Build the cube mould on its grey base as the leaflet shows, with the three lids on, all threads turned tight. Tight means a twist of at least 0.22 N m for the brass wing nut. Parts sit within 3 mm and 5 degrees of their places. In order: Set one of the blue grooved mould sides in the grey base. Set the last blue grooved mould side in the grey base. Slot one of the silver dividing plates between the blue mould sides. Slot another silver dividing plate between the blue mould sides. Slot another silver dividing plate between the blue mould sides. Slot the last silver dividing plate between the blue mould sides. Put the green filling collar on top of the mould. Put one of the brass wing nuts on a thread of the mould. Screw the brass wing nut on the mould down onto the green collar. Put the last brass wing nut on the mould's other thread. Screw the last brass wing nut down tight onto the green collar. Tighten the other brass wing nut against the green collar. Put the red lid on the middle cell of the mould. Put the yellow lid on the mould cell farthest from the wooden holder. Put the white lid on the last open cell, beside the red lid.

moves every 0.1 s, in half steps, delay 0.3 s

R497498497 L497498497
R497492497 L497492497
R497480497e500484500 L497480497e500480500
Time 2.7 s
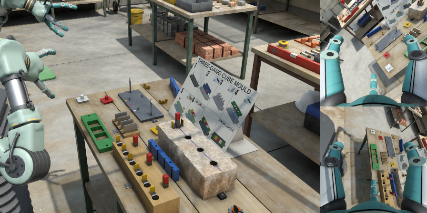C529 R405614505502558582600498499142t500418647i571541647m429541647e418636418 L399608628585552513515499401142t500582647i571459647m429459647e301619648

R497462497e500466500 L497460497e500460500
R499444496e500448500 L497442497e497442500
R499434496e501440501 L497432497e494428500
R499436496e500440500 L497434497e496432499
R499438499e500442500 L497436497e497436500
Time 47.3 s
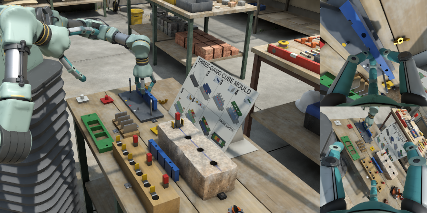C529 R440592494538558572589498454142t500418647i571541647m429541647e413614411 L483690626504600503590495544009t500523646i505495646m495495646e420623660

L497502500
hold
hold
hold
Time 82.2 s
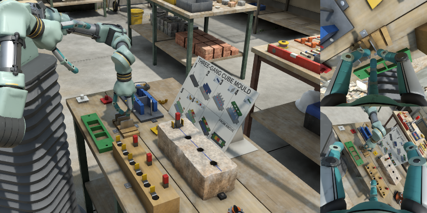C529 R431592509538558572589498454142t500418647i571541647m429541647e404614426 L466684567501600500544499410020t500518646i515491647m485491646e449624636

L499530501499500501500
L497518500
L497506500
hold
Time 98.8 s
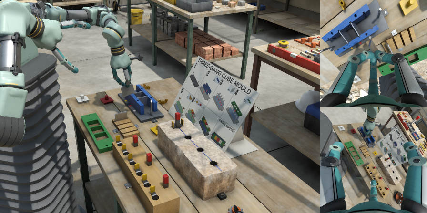C529 R431592510538558572589498454142t500418647i571541647m429541647e404614426 L465667603519598501543493410000t500511646i504496646m495496646e428608669

L512520622495500527500
L509534596492500524500
L504544565495500515500
L501548535
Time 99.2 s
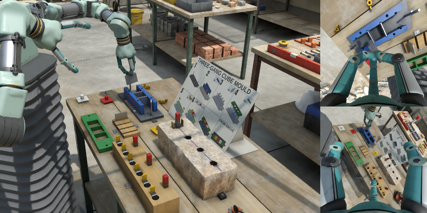C529 R431592510538558572589498454142t500418647i571541647m429541647e404614426 L467666629512599504544498410000t500511646i504496646m495496646e413600679

L498540513500500503500
L499524501
hold
hold
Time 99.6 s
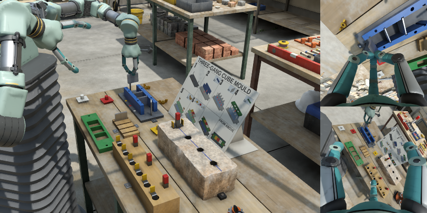C529 R431592510538558572589498454142t500418647i571541647m429541647e404614426 L468673642501600500544500410000t500511646i504496646m495496646e410600681

hold
hold
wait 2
L497494497
hold
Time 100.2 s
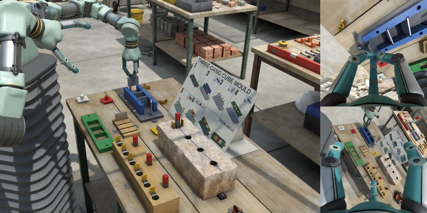C529 R431592510538558572589498454142t500418647i571541647m429541647e404614426 L468676643501600500544500410000t500511646i504496646m495496646e411601681

hold
L497496497
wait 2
L497498500501502501500
L499502501504502504500
L499506501507504504500
L499510501
L499512499
L497512500
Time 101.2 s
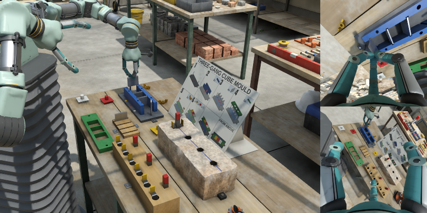C529 R431592510538558572589498454142t500418647i571541647m429541647e404614426 L468677643500600501543501410000t500511646i504496646m495496646e411601680

L496512499
L497510500
L496510499
L499510499
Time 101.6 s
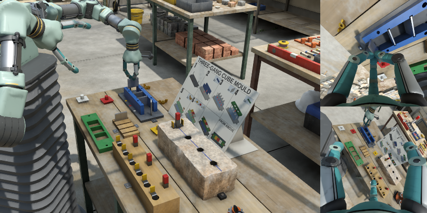C529 R431592510538558572589498454142t500418647i571541647m429541647e404614426 L469679643498600503542503409000t500511646i504496646m495496646e413602680

L497512497
L499512499
L497512500
L497510500
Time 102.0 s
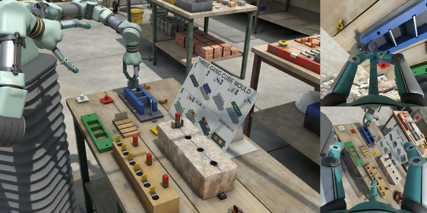C529 R431592510538558572589498454142t500418647i571541647m429541647e404614426 L469681643498600503542503409000t500511646i504496646m495496646e413603679

L497510497
L497510497
L499510499
L499510499
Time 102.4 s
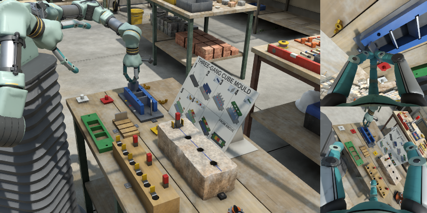C529 R431592510538558572589498454142t500418647i571541647m429541647e404614426 L469684643498600503542504409000t500511646i504496646m495496646e413604679

L499510499
L497512497
L496512499
L496512499
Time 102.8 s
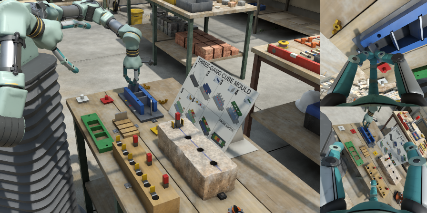C529 R431592510538558572589498454142t500418647i571541647m429541647e404614426 L469687643498600503542504409000t500511646i504496646m495496646e414605679

L497510500
L499510499
L499508499
L497508500
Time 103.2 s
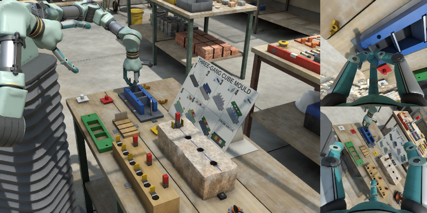C529 R431592510538558572589498454142t500418647i571541647m429541647e404614426 L469689643498600503542503409000t500511646i504496646m495496646e414606678

L497504500
hold
hold
L496500499
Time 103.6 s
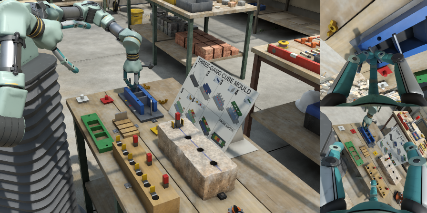C529 R431592510538558572589498454142t500418647i571541647m429541647e404614426 L469691643498600503542503409000t500511646i504496646m495496646e415607678

L496504499
L496506499
hold
L497506500
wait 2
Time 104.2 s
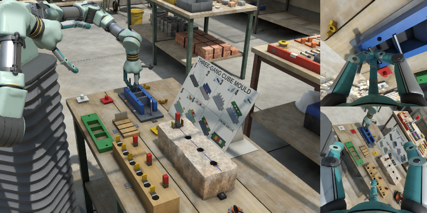C529 R431592510538558572589498454142t500418647i571541647m429541647e404614426 L469692643499600503542503409000t500511645i504496646m495496646e415607678

Lt500477486i472517475m527516476
L497504500t500493497i491506495m509505495
Lt500501500i501500500m499500500
L497500500t500502500i502499500m499499500
L496488499t500503499i503499499m498499499
L497470497t500503499i504498499m496498499
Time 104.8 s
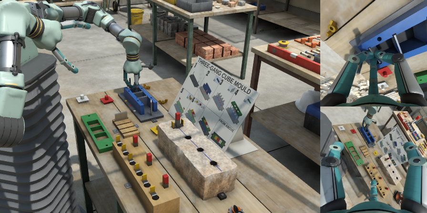C529 R431592509538558572589498454142t500418647i571541647m429541647e404614426 L469692643499600503542503409000t500511646i504496646m494496646e415607678

L496450493501500499500t500506500i508497500m493497500
L493440481501500496500t500504501
L490436457505500485500t500500501
L483440430505500476500
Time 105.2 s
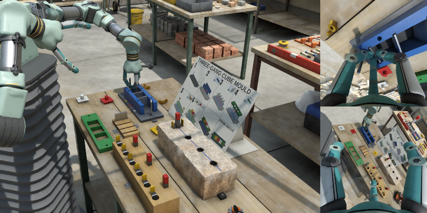C529 R432592510538558572589498454142t500418647i571541647m429541647e404614426 L469691643498600503542503409008t500515645i508494646m492494646e414607678

L477446398505500468500
L473452376499500467500
L472462361495500480500m499500500
L472472355492498497500e579532446
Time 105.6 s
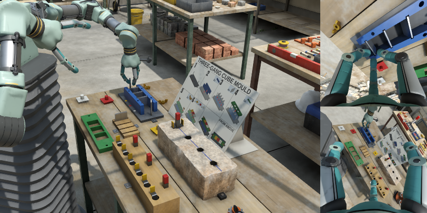C529 R431592510538558572589498454142t500418647i571541647m429541647e404614426 L468681637505600505542502409019t500518647i514491647m486491646e413604679

L473484354490498513500
L475492355493498521500
L476504365495500524500
L478512379497500523500
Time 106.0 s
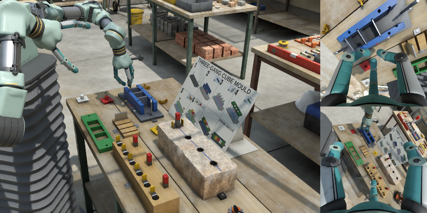C529 R431592510538558572589498454142t500418647i571541647m429541647e404614426 L464674616518598504542495410019t500517647i515491647m485491646e420607675

L483526405498500518500
L486536430
L491544462500500506500
L495544483
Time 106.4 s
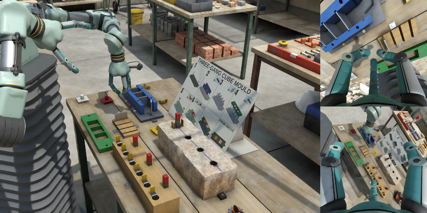C529 R432592509538558572589498454142t500418647i571541647m429541647e404614426 L460675593506600500543498410019t500517647i515491647m485491646e436614660

L497532497
hold
L497504500
hold
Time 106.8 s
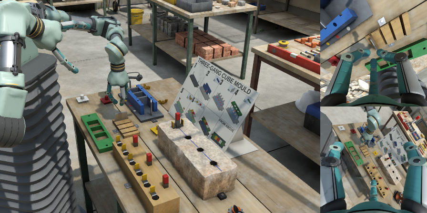C529 R431592509538558572589498454142t500418647i571541647m429541647e404614426 L458682583501600500544500410019t500517647i515491647m485491646e441619652

hold
hold
hold
hold
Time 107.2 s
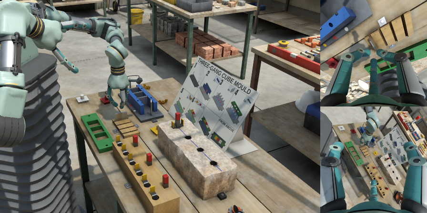C529 R431592509538558572589498454142t500418647i571541647m429541647e404614426 L458684583501600500544500410019t500517647i515491647m485491646e441621652

L499498501
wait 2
L499510501t500502500i502499500m499499500
L499524504499498501500
L499538504
L500542503499500501500
L499538501
L499530499
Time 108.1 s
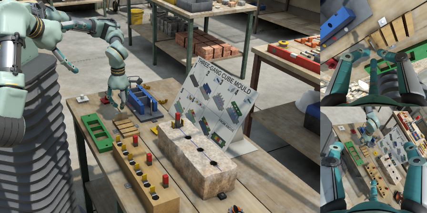C529 R431592509538558572589498454142t500418647i571541647m429541647e404614426 L458686584501600500544500410021t500518647i516491647m484491646e440622652

hold
L497506500
hold
hold
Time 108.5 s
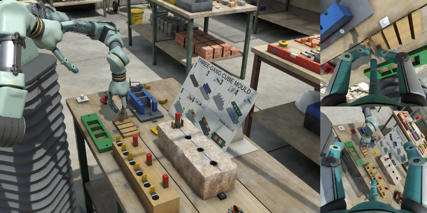C529 R431592510538558572589498454142t500418647i571541647m429541647e404614426 L458693584500600499544499410022t500519647i517490647m484490646e439625652

hold
Lt500496500i496502500m503502500
Lt500495500i496503500m504502500
Lt500495500i496503500m504502500
Lt500495500i495503500m504502500
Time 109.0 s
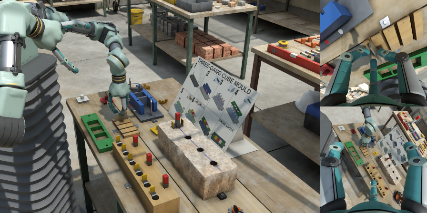C529 R431592509538558572589498454142t500418647i571541647m429541647e404614426 L458694584500600499544499410022t500519647i517490647m484490646e439626652

Lt500495500i495503500m504503500
Lt500499500i495503500m504503500
Lt500501500i500501500m505503500
Li501500499m505503499
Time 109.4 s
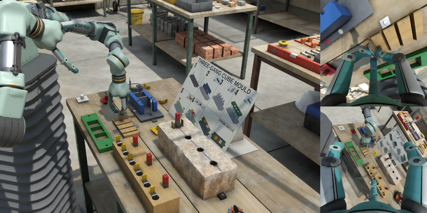C529 R431592509538558572589498454142t500418647i571541647m429541647e404614426 L458694584500600499544499410012t500513647i512493647m488493647e438626652

Lm505504499
Lt500492496i491506495m508505495
Lt500479488i476514483m522513482
Lt500469479i465520468m532520467
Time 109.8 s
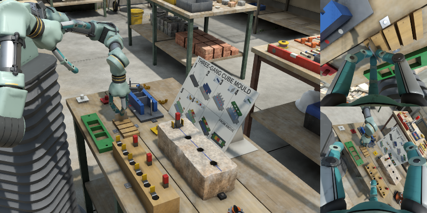C529 R431592509538558572589498454142t500418647i571541647m429541647e404614426 L458694584500600499544499410008t500514647i510494647m492495647e438626652

L499494499t500467476i464521464m534521463
L499480499t500469477
L500464500500498500500
L506452503501486499500i466521464
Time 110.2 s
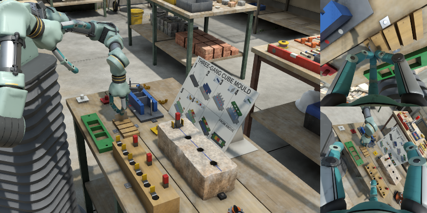C529 R431592509538558572589498454142t500418647i571541647m429541647e404614426 L458694584500600499544499410000t500511646i506496645m496496645e438626652

L511448509500472497500
L518454513499452496500
L522458517497434494500
L527466519496416493500
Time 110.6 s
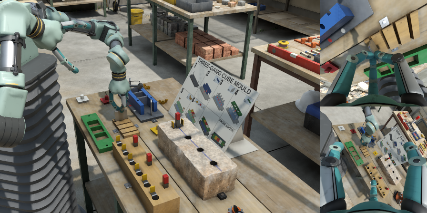C529 R431592510538558572589498454142t500418647i571541647m429541647e404614426 L459690584500600499545499411000t500510645i505496645m496496645e439623652

L525470520497404491500
L527474519495398491500
L524476519495394491500
L524476516493394493500
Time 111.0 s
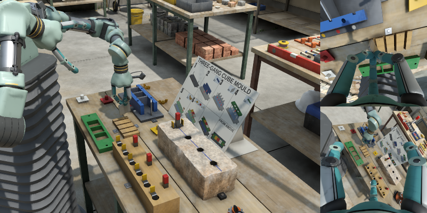C529 R431592509538558572589498454142t500418647i571541647m429541647e404614426 L462683587503600499572497431000t500510645i505496645m496496645e438622654

L522478517493394496500
L522480515492394497500
L521482516489394497500e497506500
L522482515489394497500e501496501
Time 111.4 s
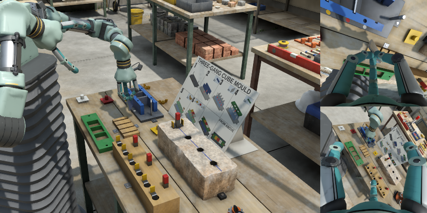C529 R431592510538558572589498454142t500418647i571541647m429541647e404614426 L467679590508600499598492485000t500510645i505496645m496496645e436623656

L522482517490394498500e501492504
L524482516490394498500e506488500
L525482517490392501500e506492497
L528482518490392501500e507490496
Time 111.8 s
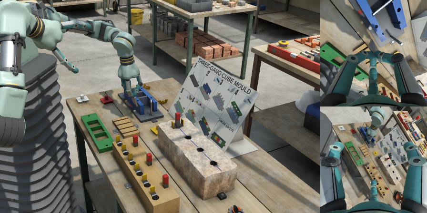C529 R431592509538558572589498454142t500418647i571541647m429541647e404614426 L471676593510599499589491545000t500510645i505496645m496496645e435624657

L527482519491394505500e509494495
L529482519493396507500e511494492
L531484520493400510500e513492490
L532486522494408508500e514494486
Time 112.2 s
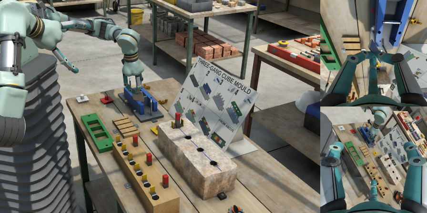C529 R431592510538558572589498454142t500418647i571541647m429541647e404614426 L476674596510599500545496589000t500510645i505496645m496496645e435623657

L532488522497420508500e514488489
L532496522498438507500e514488489
L531504520498454507500
L522516515499474504500
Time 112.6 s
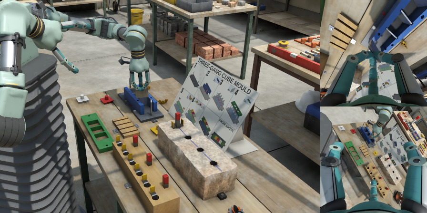C529 R431592510538558572589498454142t500418647i571541647m429541647e404614426 L482672599505600500488501599000t500510645i505496645m496496645e437621656

L511526509500486503500
L501524501500496500500
L497514500
hold
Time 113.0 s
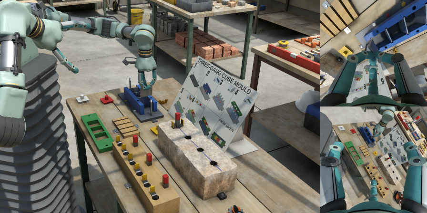C529 R431592510538558572589498454142t500418647i571541647m429541647e404614426 L487673603501600500458500591000t500510645i505496645m496496645e439620655

hold
hold
L497500500497500497500
L497504497493500496500
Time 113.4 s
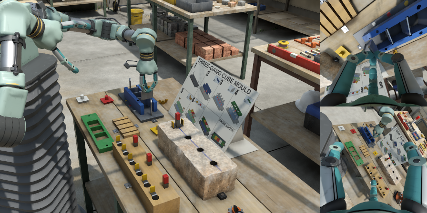C529 R431592510538558572589498454142t500418647i571541647m429541647e404614426 L487676603500600500456500590000t500510645i505496645m496496645e438622654

L497508497490498493500
L496510499492498494500
L497510500
L497510500
L499510499
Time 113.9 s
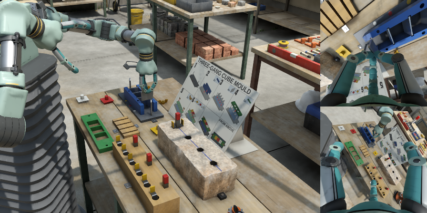C529 R431592510538558572589498454142t500418647i571541647m429541647e404614426 L488677603502600497456504590000t500510645i505496645m496496645e437623655

L499512499
L499512499
L497512500
L497512500
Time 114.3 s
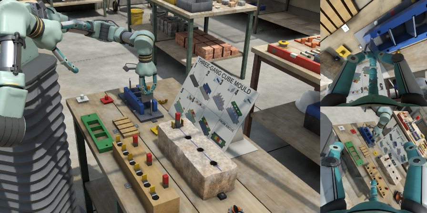C529 R431592510538558572589498454142t500418647i571541647m429541647e404614426 L487680603504600495456507589000t500510645i505496645m496496645e435625656

L497510500
L497510500
L499510499
L499510499
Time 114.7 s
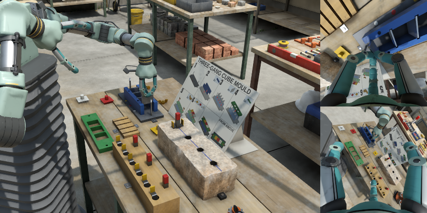C529 R431592510538558572589498454142t500418647i571541647m429541647e404614426 L488682603504600495456507589000t500510645i505496645m496496645e435626656

L499512499
L496512499
L496512499
L497512497
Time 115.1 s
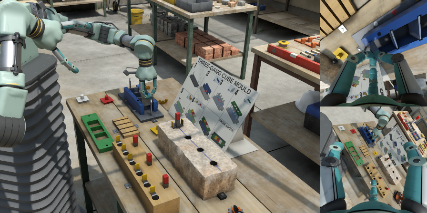C529 R431592510538558572589498454142t500418647i571541647m429541647e404614426 L488684603504600495456507589000t500510645i505496645m496496645e434627655

L499512499
L499512499
L499512499499502499500
L497512497
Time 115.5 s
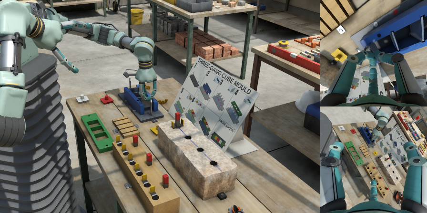C529 R431592510538558572589498454142t500418647i571541647m429541647e404614426 L487687603504600495456507589000t500510645i505496645m496496645e434629655

L497512497
L497512497500500500500
L500510497
L500508497
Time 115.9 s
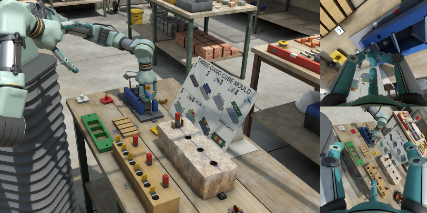C529 R431592510538558572589498454142t500418647i571541647m429541647e404614426 L487689603504600494456507590000t500510645i505496645m496496645e433630655

L500504497
L497502497
L499496499
hold
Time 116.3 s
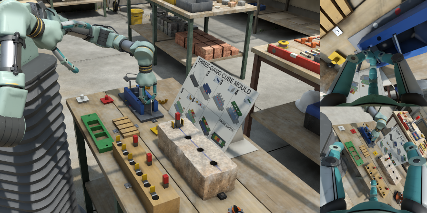C529 R431592510538558572589498454142t500418647i571541647m429541647e404614426 L488692603504600494456507590000t500510645i505496645m496496645e433631655

hold
hold
hold
hold
